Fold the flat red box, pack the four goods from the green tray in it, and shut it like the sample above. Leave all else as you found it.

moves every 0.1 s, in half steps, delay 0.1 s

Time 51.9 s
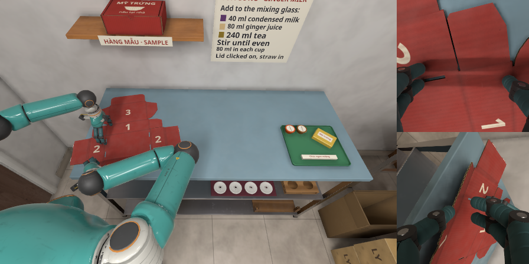C554 R399687333463575555446434552020t500481645i512518646m488518646e489649329 L384705392500600499508501600100t500560645i512444646m488441646e330633343

L502518492501502498500
hold
Lt500498501
L500520494
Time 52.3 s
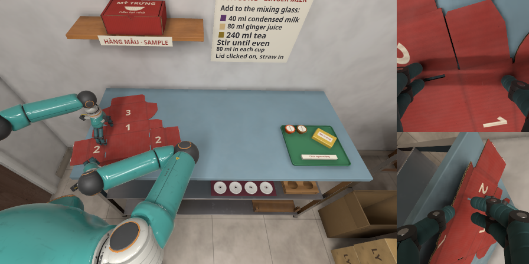C554 R399687332463575555446434552020t500481645i512518646m488518646e489649329 L384705392500600500509500600102t500559645i512440647m488441646e330633343

L500524494
L500528494i500495499
L500530494i500496499
L501532492
Li500497500
Lt500499501i500498501m500501501
hold
Li500499500
R503502505500498500500 Lt500499500i500499500
R513514511500488500500 L500534494
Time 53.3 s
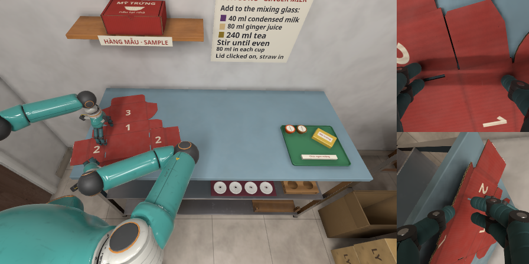C554 R399687332463575555446434552020t500481645i512518646m488518646e489649329 L384705392500600500509500600101t500559646i512439647m488441646e330633343

R524526518500476500500 Lt500499500i500499500
R531532522500470500500 Li500500501
R529532522500472500500 Li500501501
R520530528500478500500
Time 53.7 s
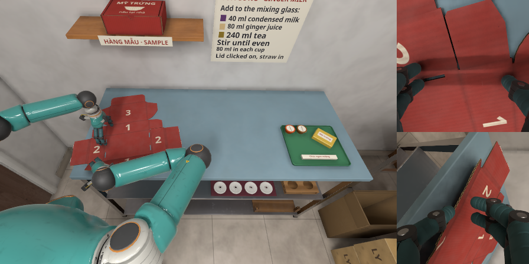C554 R403692335455575549438434543020t500481645i512518646m488518646e502647324 L384705392500600500509500600102t500559645i512439646m488441646e330633343

R511524537500484500500
R501506542 Li500502501
R495488542 Lm500501501
R492474544 Li500503501
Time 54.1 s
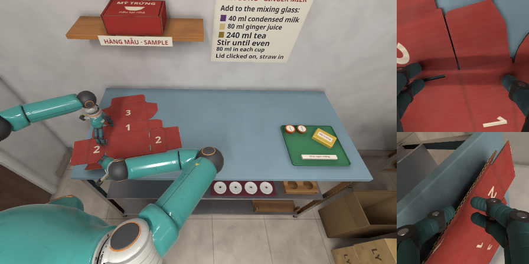C554 R406696342449574543433434535020t500481645i512518646m488518646e509644321 L384705392500600500509500600102t500559645i512439646m488441646e330633343

R492466544504500501500
R491468548510500501500e494474511 Lt500499501i500503501
R490474551514500502500 Li500504501
R491488554512500502500 Lt500499501
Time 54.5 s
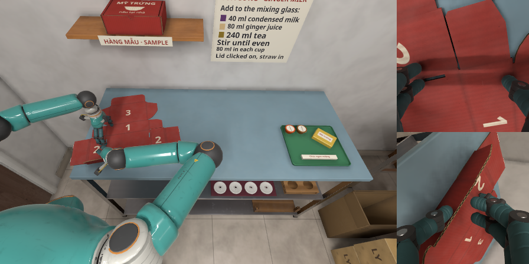C554 R404690351449573546434433533023t500478646i512518646m488518646e508638323 L384705392500600500509500600102t500560645i512440646m488442646e330633343

R491502554508500502500t500505498 Lm500500501
R492508546506500502500 Li500504501
R495512536t500505498
R496514530t500506498
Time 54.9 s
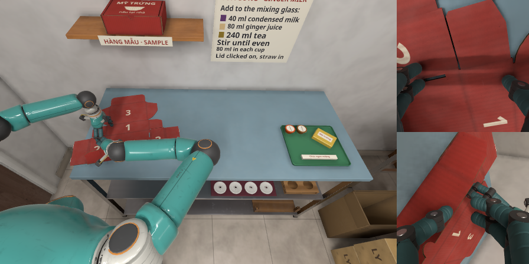C554 R402689360448569550435430529023t500478646i512518646m488518646e506639324 L384705391500600500509500600102t500560646i512440646m488442647e330633343

R496516526t500504499 Li500505501
R494518525t500503500 Lm500499501
R496514520
R502490494t500500501
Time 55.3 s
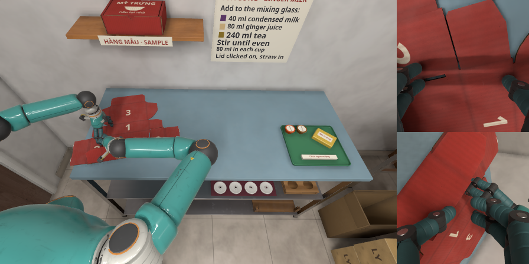C554 R401691366448569551435430528018t500483644i512518646m488518646e504640325 L384705391500600500509500600102t500560646i512440646m488442647e330633343

R507462471e513472500 Lt500498501i500506501
R510452455498500499500t500498501
R512462443494500498500t500497501
R512478437490500499500 Lm500498501
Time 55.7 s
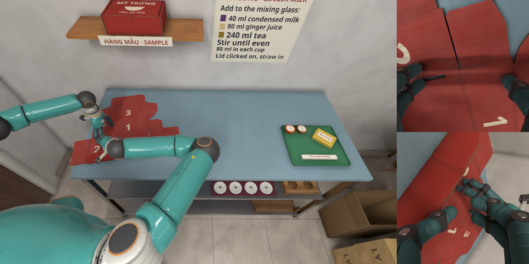C554 R402685360448569550435430528017t500483645i512518646m488518646e506635325 L384705391501600500509500600101t500560646i512440646m488442647e329634343

R513498435486500498500t500498500 Lt500498500i500507501
R514520437488500498500
R512534445490500499500
R509526467
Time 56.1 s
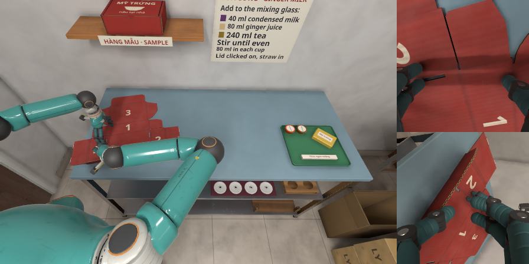C554 R405683345449573545434433534020t500481645i512518646m488518646e509635323 L384705392501600500509500600101t500560645i512441646m488442647e329634343

hold
hold
R499502504
R499502504t500495500i500505500m500505500 L500530494t500498501i500507501
R501506511t500487500i500513500m500513500 L499512497m500498500
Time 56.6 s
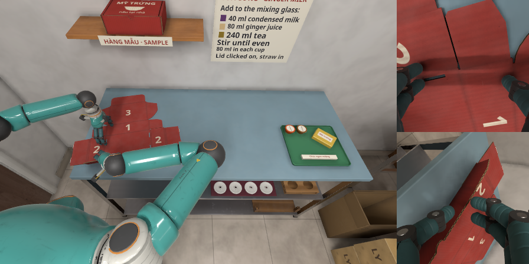C554 R406687340449574543434434535020t500481645i512518646m488518646e510637322 L384705392501600500509500600101t500560645i512441646m488442647e330634343

R501508515503500499500t500479500i500521500m500521500 L497494503500500500500
R503508516504500499500t500475500i500526500m500526500 L488486517500492500500i500504501
R501508515504500501500t500478500i500523500m500523500e503498497 L478484531502486501500t500499500i500498500m500500499
R502510513504500501500t500486500i500515500 L472494535502482501500t500501500i500495500m500501500
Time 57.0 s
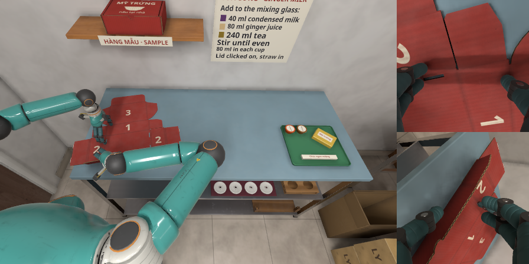C554 R406688343449574545433434534057t500462646i512536647m488536647e510638322 L383703393500600499507501600097t500558646i512447647m488440647e329633344

R502510513 L471502537500480500500i500494499
R501512515502500501500 L471506537500480500500
R500512513 L471506539500480500500
R499514510502500501500 L471506539499480502500
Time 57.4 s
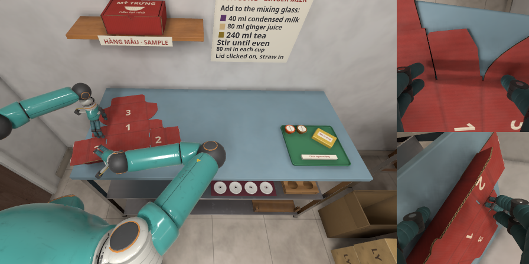C554 R406689346449572546434433533085t500449646i512550647m488550647e510638322 L377702401501600500492500600100t500559646i512442647m488441647e331633344

R499516510 L472508535499482502500
R499516510 L482516522500488500500
R498516508 L494524506
R498518508 L500528500
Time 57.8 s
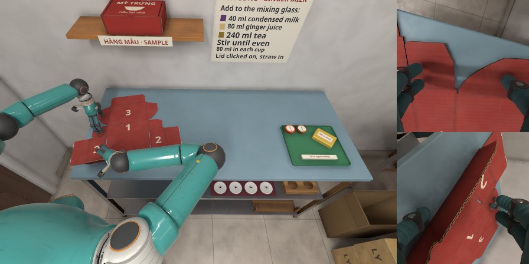C554 R406692349449572547434432532085t500448646i512550647m488551647e510640321 L371704408500600499479501598100t500559646i512441647m488441647e335634344

R498516508 L501530498
R500512506 L501532498t500501499
R501506504 Lm500501500
Lt500502499
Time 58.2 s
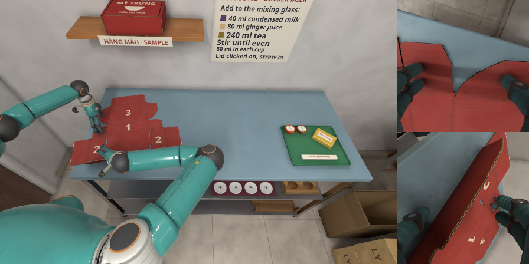C554 R406695350449572547434432532085t500448646i512550647m488551647e510642321 L371705409500600500479500598100t500559646i512441646m488441646e336635344

Lt500502500i500501501
hold
Lt500502501i500502501m500502501
hold
R500500506
Lt500502501
Li500502502m500502501
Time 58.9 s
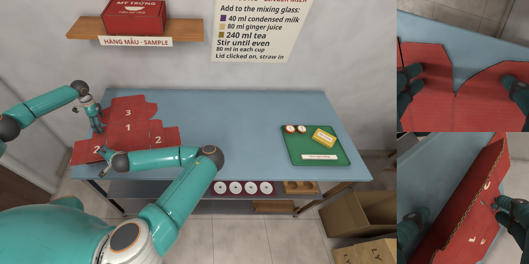C554 R406695350449572547434432532085t500448646i512550647m488551647e510642321 L371705409500600500479500598101t500559645i512441646m488441646e336635344

hold
hold
R496502518
R495504530
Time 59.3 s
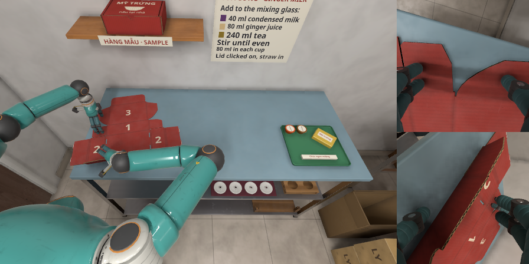C554 R406695350449572547434432532085t500448646i512550647m488551647e510642321 L371705409500600500479500598101t500559646i512441647m488441647e336635344

R493504534 Lm500502501
R493506534 Lt500503500
R493504534
R493498534 Li500502501m500503500
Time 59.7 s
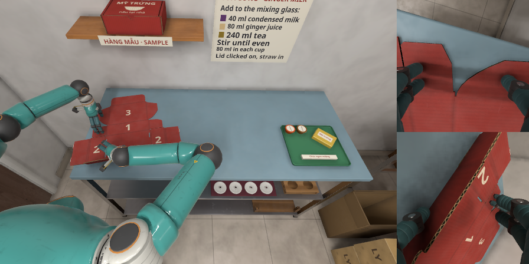C554 R404696357449572547434432532086t500447646i512550647m488551647e508641323 L371705409500600500479500598101t500559646i512441647m488441647e336635344

R495488528498500499500
R498482520496500499500t500503500 Lm500502500
R498478518494500498500t500505500e495466509 L501532498500502500500
R498476520494500498500t500506501e495462509
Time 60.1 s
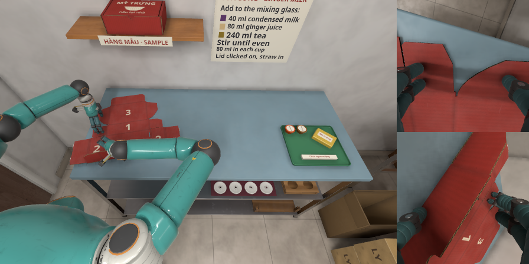C554 R404693360449574544434434535089t500444645i512550647m488551647e506638324 L371705408500600500478500598100t500560646i512442647m488443647e336635344

R495462528490498499500t500506501 Lm500501500
R495448536484498497500t500507501
R493442546482500496500t500509501 Lm500500501
R490446551482500496500t500510501 Lt500500499i500500501m500499500
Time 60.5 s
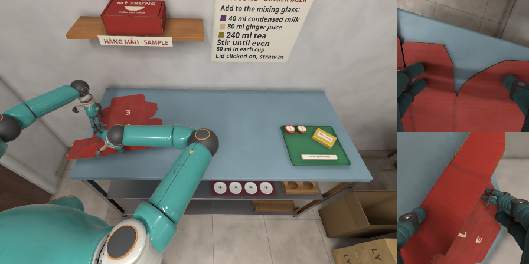C554 R403684364451580536432440542090t500444645i512550647m488551647e504628327 L371705408500600500478500598101t500561646i512443647m488443647e337635344

R488452557482498496500t500511501 Li500499500
R486456563482498496500t500512501 Lt500499500
R485462565484498497500t500513501
R484470568486498498500t500514501 Lt500497501m500498500
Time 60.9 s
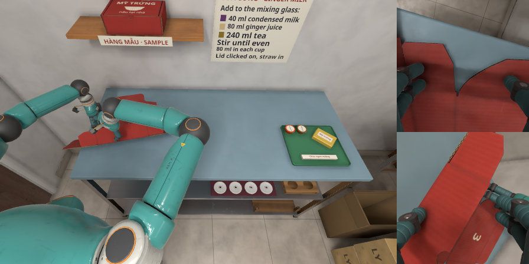C554 R401673374455586522430450551090t500443645i512550647m488551647e496619330 L371705409500600499478501598102t500562645i512443646m488443646e337635344

R485478571485498499500t500514501 Li500498501
R485486573484500499500t500515501 Lt500496501m500497500
R482494574485500499500t500514500
R483500566487498500500t500512500 Lt500495501m500496500
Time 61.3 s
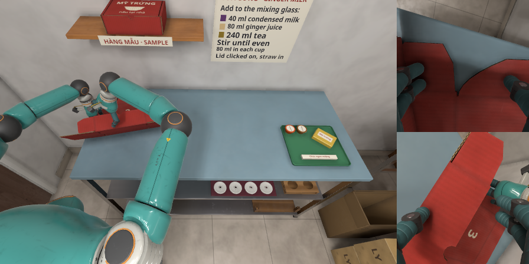C554 R399666387458590509429461558085t500449645i512550647m488551647e483617335 L371705409500600499478501597102t500562645i512443646m488443646e337635344

R492508518501498503500 Li500497500
R502512467515500505500e564496489
R512514437521500507500t500502501 Lt500495501m500497500
R514512425523500507500t500499501 Lt500495502i500498501
